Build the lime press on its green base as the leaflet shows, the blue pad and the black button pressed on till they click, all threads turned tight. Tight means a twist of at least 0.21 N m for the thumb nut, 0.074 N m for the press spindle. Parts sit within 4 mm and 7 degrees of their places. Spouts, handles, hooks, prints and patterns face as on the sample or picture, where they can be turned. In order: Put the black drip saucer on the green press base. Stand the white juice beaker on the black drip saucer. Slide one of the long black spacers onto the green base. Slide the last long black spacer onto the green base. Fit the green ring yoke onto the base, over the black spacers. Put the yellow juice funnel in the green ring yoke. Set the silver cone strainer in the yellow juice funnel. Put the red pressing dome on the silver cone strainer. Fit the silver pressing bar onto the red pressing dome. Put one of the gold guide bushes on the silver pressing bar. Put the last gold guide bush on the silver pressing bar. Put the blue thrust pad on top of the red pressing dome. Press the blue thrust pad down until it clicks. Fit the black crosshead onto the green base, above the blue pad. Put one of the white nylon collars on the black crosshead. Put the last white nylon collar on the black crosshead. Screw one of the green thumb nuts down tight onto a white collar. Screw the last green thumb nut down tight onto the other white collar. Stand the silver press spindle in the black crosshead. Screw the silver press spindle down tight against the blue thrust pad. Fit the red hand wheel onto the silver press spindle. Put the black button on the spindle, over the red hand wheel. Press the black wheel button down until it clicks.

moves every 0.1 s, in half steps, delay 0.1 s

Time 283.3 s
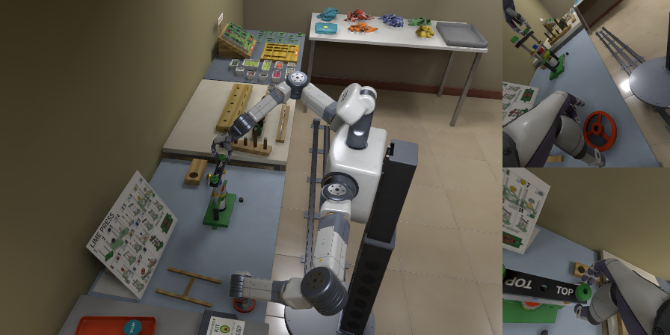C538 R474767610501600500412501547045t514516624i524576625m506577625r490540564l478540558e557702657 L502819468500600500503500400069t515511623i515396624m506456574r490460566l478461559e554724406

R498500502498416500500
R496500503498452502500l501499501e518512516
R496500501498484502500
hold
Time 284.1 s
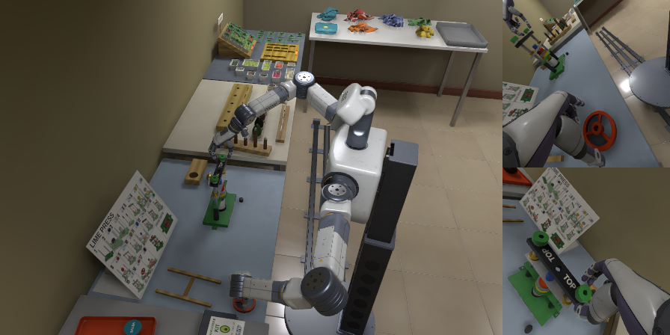C538 R474767610500600500402500481042t515518624i524575625m506575625r490540566l479539559e564705664 L502819468500600500503500400069t515511623i515396624m506456574r490460566l478461559e554724406

Rt500510500i500494500
Rt500499500i499499500m500499500
R500502500t501511497i498493498m500494497r500500499l500500499
Rt502523492i498487496m499488495r500500497l500500497
Rt504532488i498484494m499485493l501500497
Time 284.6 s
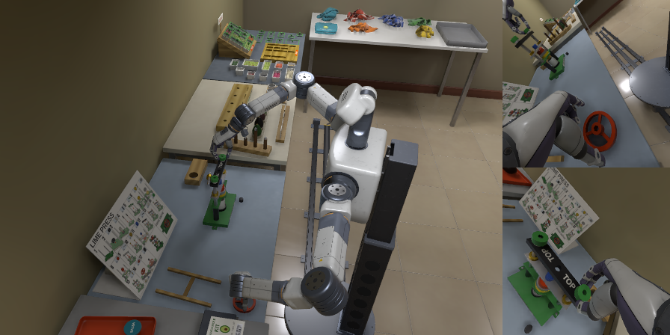C538 R474766610500600500402500482028t515524625i524567626m506567626r490540566l479539559e564705664 L502819468500600500503500400069t515511623i515396624m506456574r490460566l478461559e554724406

R500502500500504500500r500500497
R500500500500524500500t503531488i498483494m500484493r500500497l501501497
R500500500500546500500t502524492i498487496m500487495
R500500500500558500500t503523493r500500497l500500498
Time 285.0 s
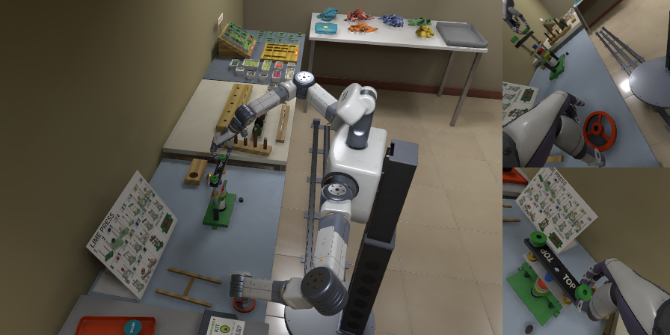C538 R474767610500600500401500488024t515526624i524565625m506566625r491540562l479539556e564705663 L502818468500600500503500400069t515511623i515396624m506456574r490460566l478461559e554724406

R500500500502562500500t505527491i497487496m499485494r500500497l500500498e471480472
R500500502500562500500t509530489i497486495m499483493l500500498
R500500502500564500500t511531488i497486495m499482492r499501498
R501500504500564498500t513531488l500501499
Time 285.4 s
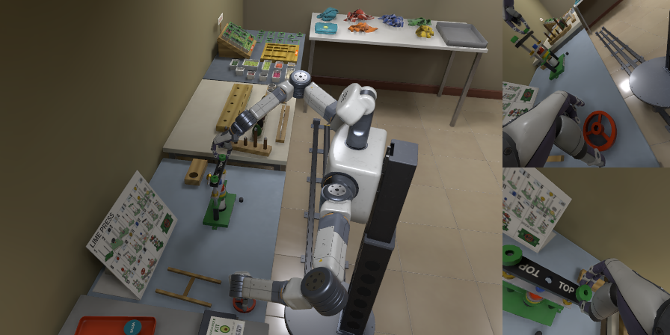C538 R474767609500600500405500530023t508527623i524563625m506567625r491540558l479540553e558702658 L502819468500600500503500400069t515511623i515396624m506456574r490460566l478461559e554724406

R501500504500560498500t515531488r499501499l500501499e463488459
R501500504500546500500
R503500504500534500500t517531488m499481492r500501499l500501499
R503500504500526498500
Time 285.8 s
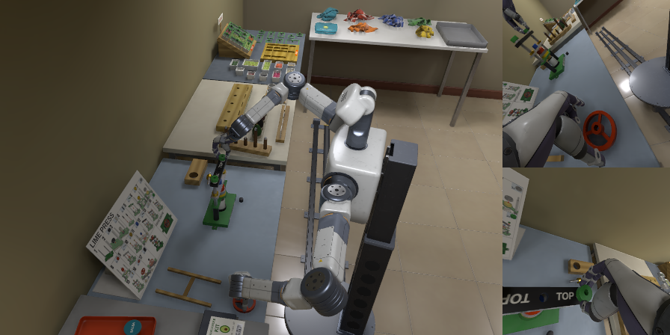C538 R474767609500600500422500562022t507528623i525562625m506567625r490541557l479541552e552700651 L502819468500600500503500400069t515511623i515396624m506456574r490460566l478461559e554724406

R502500502500492500500t519531488i496486495r500501499l500501499
hold
hold
Rt518532488r500501499
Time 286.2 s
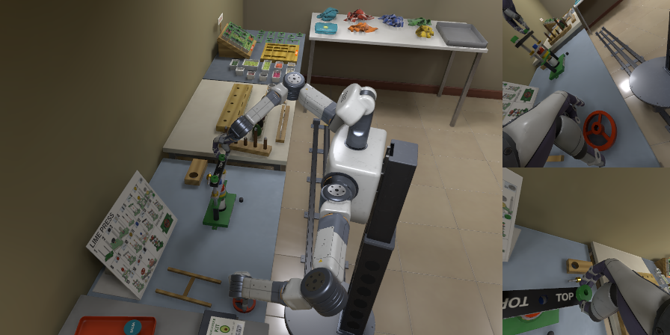C538 R474767609499600500424499565022t509527623i524563625m507567625r490542556l478542551e551701651 L502819468500600500503500400069t515511623i515396624m506456574r490460566l478461559e554724406

hold
Rt511518495i498492497m499489496r500501500
R502498502t500502500i500499500m500499500r500499500
Rt499498500i500502500m500502500
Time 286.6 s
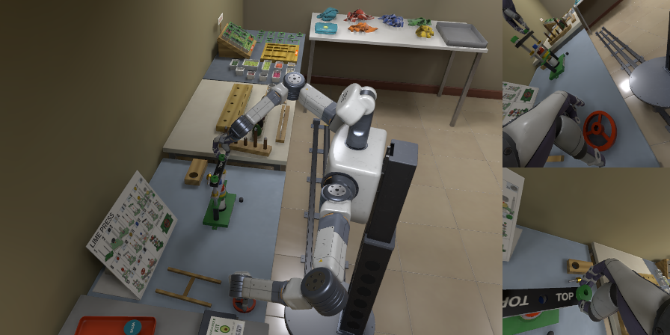C538 R474767609499600500424499565023t510527624i524563625m506567626r490543556l478542551e551701651 L502819468500600500503500400069t515511623i515396624m506456574r490460566l478461559e554724406

Rt500496500i500504500m500504500
R500488504500500500500t502492500i500510500m500509500r500499502l500499501
R495464509500498500500t504490500i500513500m500509500r500499506l501497503
R482456528502492502500t505494500i499510500m500505499r500500505l500499504
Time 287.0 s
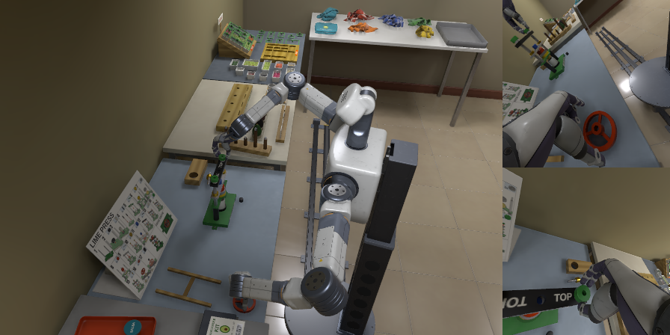C538 R474765610499600500424499565037t510520624i525570625m506574626r490541557l478541551e552700651 L502819468500600500503500400069t515511623i515396624m506456574r490460566l478461559e554724406

R465470556503482506500i499504500r500499503l500499503e527496526
R458504577503474510500t502501501i499500500r500500502l500500505e534514536
R460544580500470516500r500500502e537536545
R470576567498472518500t501501500r500500502l501500504
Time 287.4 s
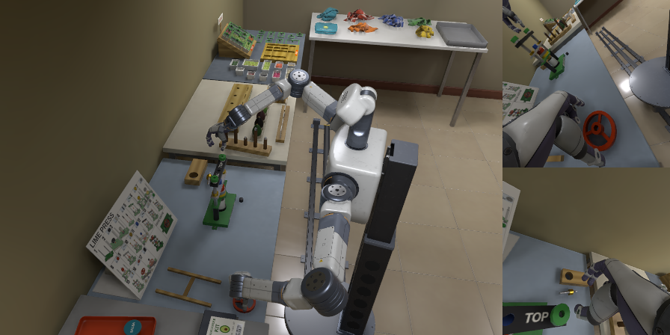C538 R467761622494600501416494554045t514516624i524577625m506576625r490540562l478539556e557700656 L502819468500600500503500400069t515511623i515396624m506456574r490460566l478461559e554724406

R477592554496474518500r500500502
R483598542494474517500t501500500r500500502
R483602536492472517500r500500502e523568525
R484604532492470517500r500500502e516562516
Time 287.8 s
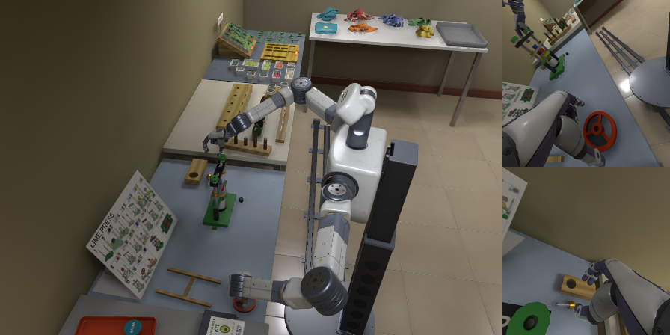C538 R461780633482598496408485537045t515517624i524577625m506576625r490540564l479539559e563712664 L502819468500600500503500400069t515511623i515396624m506456574r490460566l478461559e554724406

R484606528490468515500
R483608526490466515500
R483606524488468515500
R483600520488470513500
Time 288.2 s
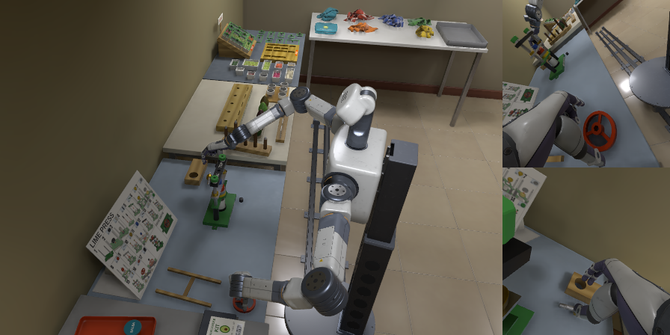C538 R457802639474595484404477516045t515517624i524577625m506576625r490540566l479539559e565725666 L502818468500600500503500400069t515511623i515396624m506456574r490460566l478461559e554724406

R486584516491474511500
R489556511495480507500
R495526505498490504500
R498506500
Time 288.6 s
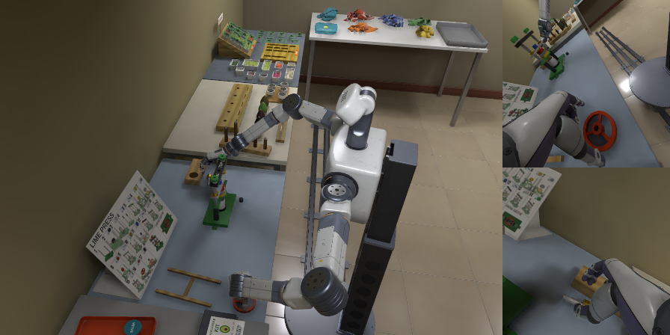C538 R455817642472593475404471501045t515517624i524577625m506576625r490540566l479539559e557731660 L502819468500600500503500400069t515511623i515396624m506456574r490460566l478461559e554724406

hold
hold
Rt500511500i500490500m500490500
Rt500512500i500488500m500489500
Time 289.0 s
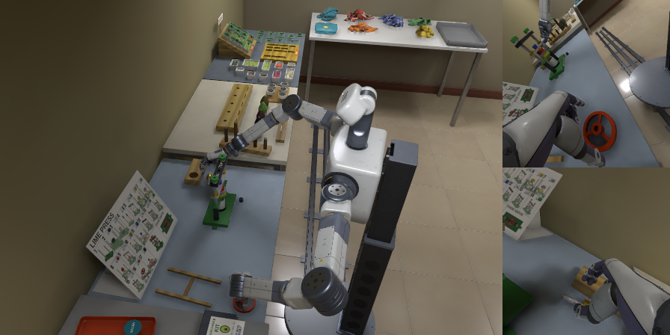C538 R455817642471592474404471502044t515517624i524577625m506576625r490540566l479539559e556731659 L502818468500600500503500400069t515511623i515396624m506456574r490460566l478461559e554724406

Rt500512500i500488500m500489500
Rt500507498i500497499m500497499
Rt500502500i500497500m500498500
Rt500507498i499496499m500497499r500500499
Rt502517494i499490497m499491497r500500497l500500498
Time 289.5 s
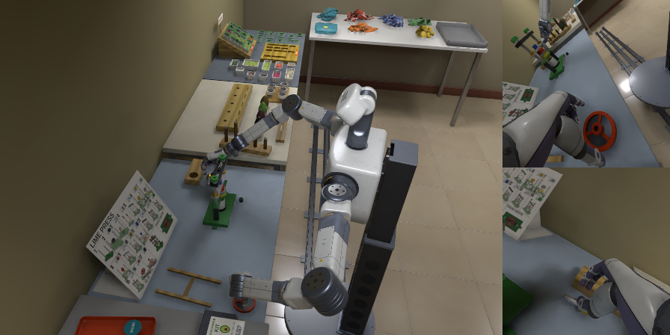C538 R455817642472592474404471502019t515531624i524565625m506565624r490540566l479539559e556731659 L502818468500600500503500400069t515511623i515396624m506456574r490460566l478461559e554724406

Rt500502500i500499500m500499500r499500500l500499500
R500508500t501507498i500497499m500497499r500500499l500500499
R500526496t499493503i500504502m500503502r500500502l500500501
R501540492t499492502i500504501m500503501
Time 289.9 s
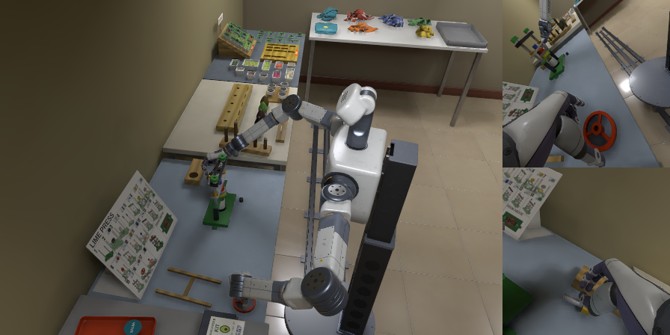C538 R455817642472592474404471502005t516540622i523559624m506560623r490540565l479539559e556732659 L502819468500600500503500400069t515511623i515396624m506456574r490460566l478461559e554724406

R501538494m500503502
R500530500
R500524500
R500518500
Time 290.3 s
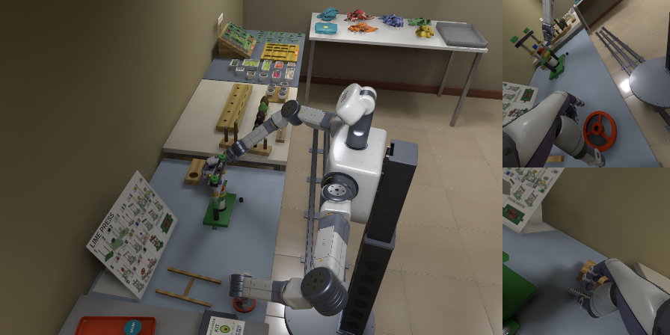C538 R455825641472592474404471502017t515532624i523563625m506563625r490540566l478539559e556738657 L502819468500600500503500400069t515511623i515396624m506456574r490460566l478461559e554724406

hold
R500502500
hold
hold
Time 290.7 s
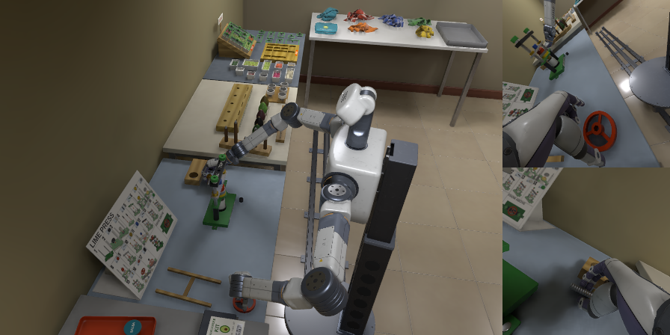C538 R455827641472592474404471502017t515531624i523564625m506563625r490540566l478539559e555740656 L502819468500600500503500400069t515511623i515396624m506456574r490460566l478461559e554724406

Rt500504500i500496500m500495500
hold
Ri500496500m500499499
Rt500499500i500496500
Ri500496500m500502500
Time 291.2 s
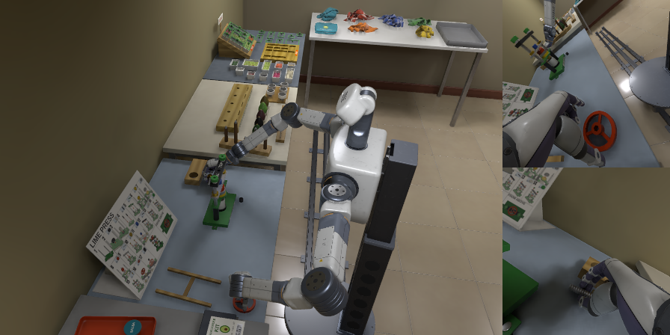C538 R455827641472592474404471502011t515534624i523560625m506560626r490540566l478539559e556740656 L502819468500600500503500400069t515511623i515396624m506456574r490460566l478461559e554724406

Rt501505498i500498499m500497499
Rt502519494i499494497m500491497r500500498l501500498
Rt503529488i498489495m499486494r500500497
Rt504529487i497486494m499486493l501500497
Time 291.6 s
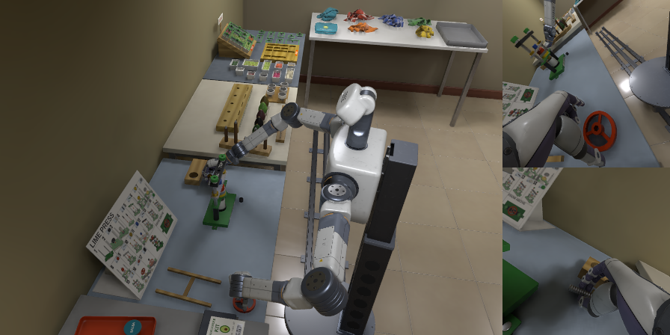C538 R455827641472592474404471502009t515535623i524558625m506559625r490540566l479539559e556740656 L502819468500600500503500400069t515511623i515396624m506456574r490460566l478461559e554724406

Rm499485493r500500497
Rt503527488i498485494r500500497l500500498
Rl500500498
Ri498485494r500500497l500500498
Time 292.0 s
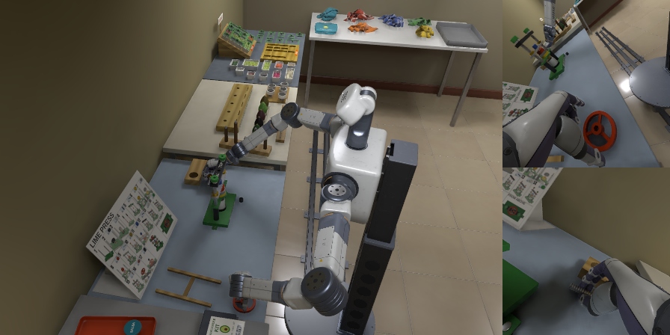C538 R455827641472592474404471502006t516537623i523559625m506559625r490540562l479539556e556740656 L502819468500600500503500400069t515511623i515396624m506456574r490460566l478461559e554724406

R500492500
R500476500r500501497l500501498
R498450502
R500420500
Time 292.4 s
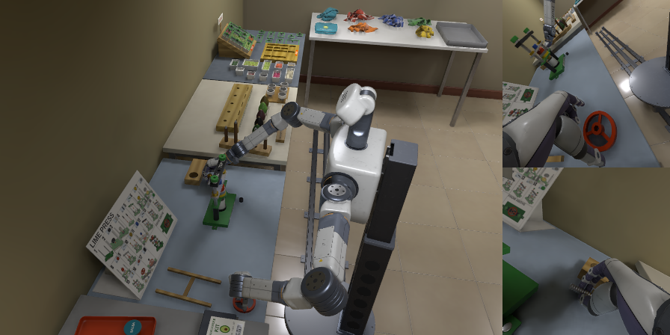C538 R455826641472592474404471502006t515537623i523558625m506559625r490540559l479540554e556739657 L502819468500600500503500400069t515511623i515396624m506456574r490460566l478461559e554724406

R500398498504498500500r500501498l500501498
R501388490510494499500
R502398484516492498500
R503418478524488499500m499485492r499501499
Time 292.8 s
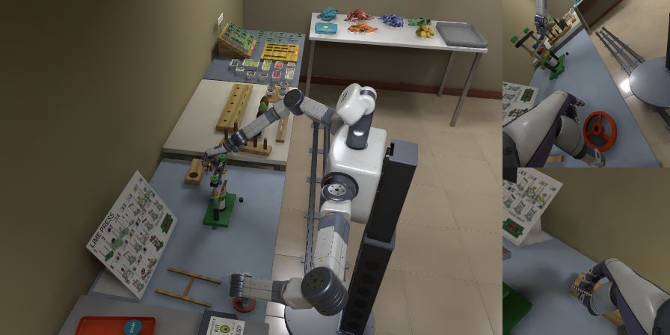C538 R455807640472593477404471499006t515537623i523558625m506559625r490541557l478541551e558723661 L502818468500600500503500400069t515511623i515396624m506456574r490460566l478461559e554724406

R503440476528484499500
R503450474530484500500
R503458474530484502500
R505466474530482504500
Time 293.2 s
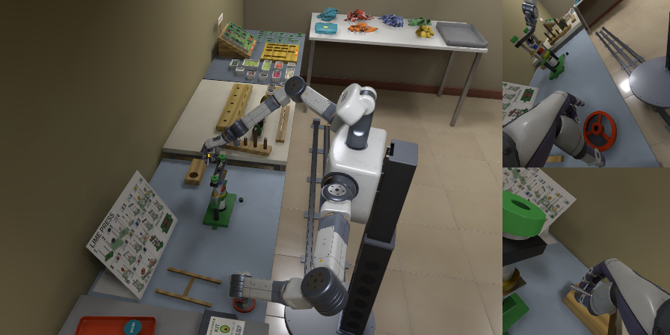C538 R455792636474596492405473485006t515537623i523558625m505558625r490542556l478541551e557707659 L502819468500600500503500400069t515511623i515396624m506456574r490460566l478461559e554724406

R505468474528482503500
R503470474528484505500
R503470472529484508500
R505468472529482510500
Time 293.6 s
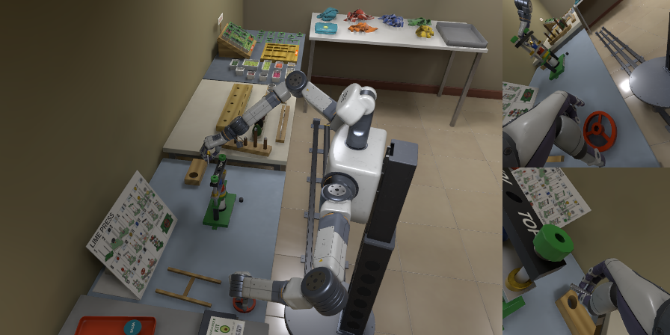C538 R456786631471595509409475467006t515537623i523558625m504558625r490542556l478541551e557701657 L502819468500600500503500400069t515511623i515396624m506456574r490460566l478461559e554724406

R506462470529482510500t502527488r500501500
R506462470529484510500e508490503
R506458467529482510500e509496507
R506456467527482511500e511498509
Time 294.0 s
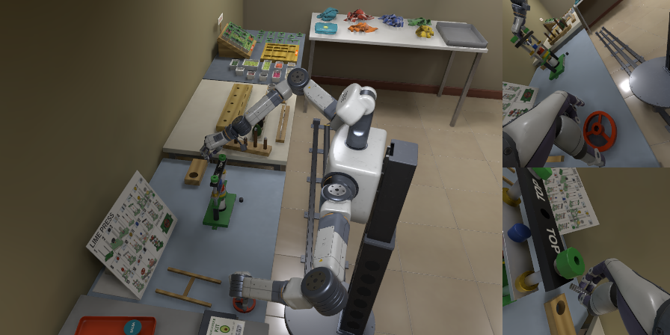C538 R457778626462589525416478451006t515537623i523558625m504558625r490543556l478541551e559698657 L502819468500600500503500400069t515511623i515396624m506456574r490460566l478461559e554724406

R507448463527480511500e508490503
R507442461527482511500
R508436455529482512500e505474493
R510438451529480514500t501527488l500501500e505476493
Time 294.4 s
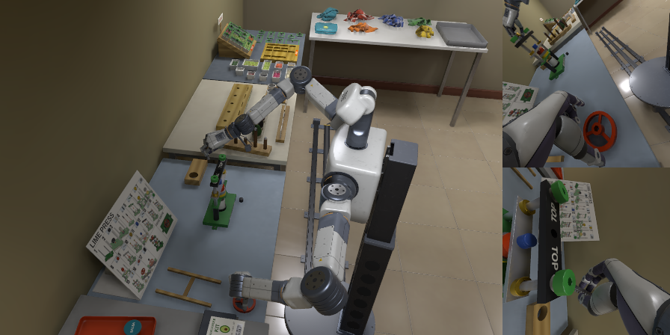C538 R458767619451579536425483436006t515537623i523558625m504558625r490543556l478541551e561696658 L502819468500600500503500400069t515511623i515396624m506456574r490460566l478461559e554724406

R516450452527478513500
R520464454526478515500
R524480457524478517500
R528490457524478519500
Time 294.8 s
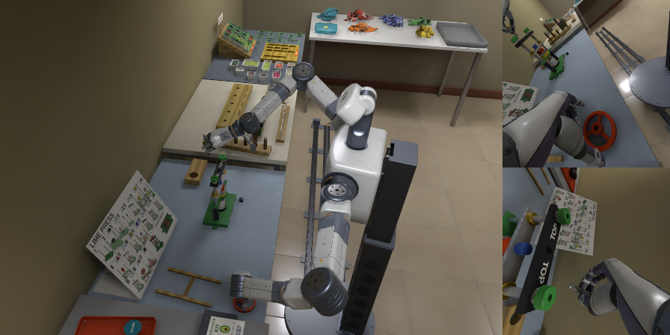C538 R460756609438566543437490423006t515537623i523558625m504558625r490543556l478542551e562692657 L502819468500600500503500400069t515511623i515396624m506456574r490460566l478461559e554724406

R531498460522478521500
R533506460521478523500
R533512460519478525500
R533518462517476524500e500544514
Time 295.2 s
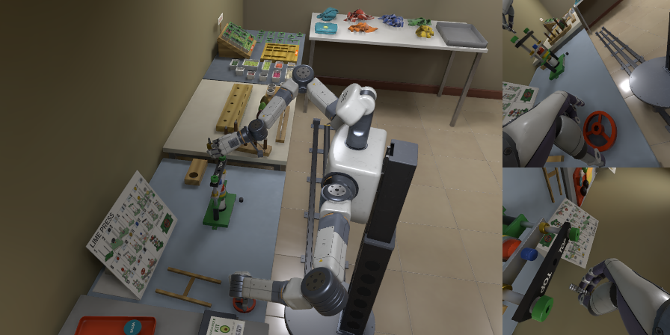C538 R466755600422548541451495413006t515537623i523558625m504558625r490543556l478542551e562697660 L502819468500600500503500400069t515511623i515396624m506456574r490460566l478461559e554724406

R531518466515478522500t500526488m501485491e501540512
R528518469514482520500
R521514478508486515500
R511506489
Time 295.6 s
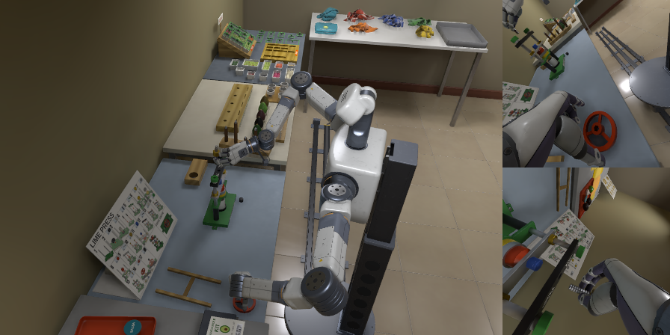C538 R472758592410530533465499406006t515537623i523558625m507558625r490543556l478542551e562706662 L502818468500600500503500400069t515511623i515396624m506456574r490460566l478461559e554724406

R502500498502498502500
hold
R500500500
R502500498495500495500
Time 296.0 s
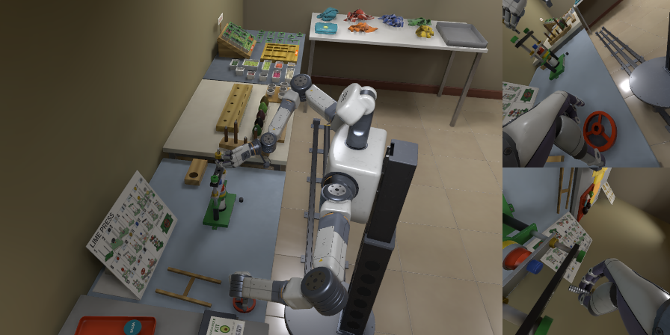C538 R473758591408526530468500405006t515537623i524557625m508559625r490543556l478542551e563708663 L502819468500600500503500400069t515511623i515396624m506456574r490460566l478461559e554724406

R502500498487500488500
R502498498484500486500
hold
hold
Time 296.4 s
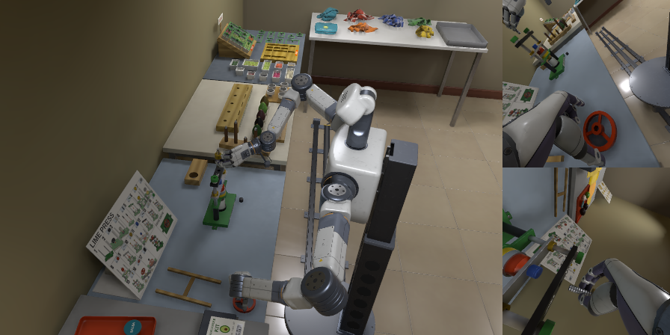C538 R473759591410533529468496405006t515537623i524557625m508559625r490543556l478542551e564708664 L502819468500600500503500400069t515511623i515396624m506456574r490460566l478461559e554724406

Rt502526488i497487495
hold
R500500500
R502504500
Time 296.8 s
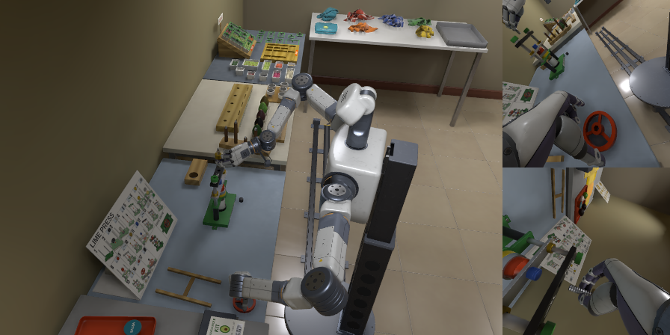C538 R473759590411535528468494405006t515537623i523557625m508559624r490543556l478542551e564708664 L502819468500600500503500400069t515511623i515396624m506456574r490460566l478461559e554724406

R502510500
R500512500
R500510500
R500510500
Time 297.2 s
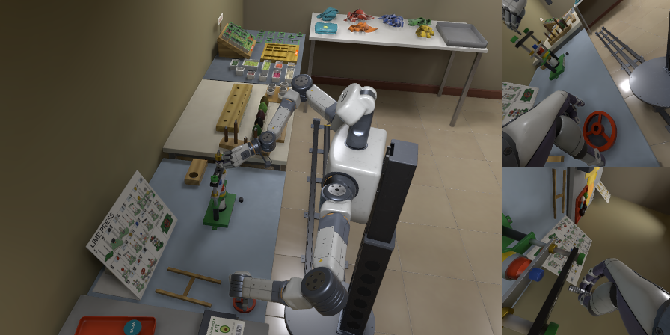C538 R473761591411535528468494405006t515537623i522557625m508559624r490543556l478542551e564709664 L502819468500600500503500400069t515511623i515396624m506456574r490460566l478461559e554724406

R500510500
R500510500500500502500
R502510500
R502510500
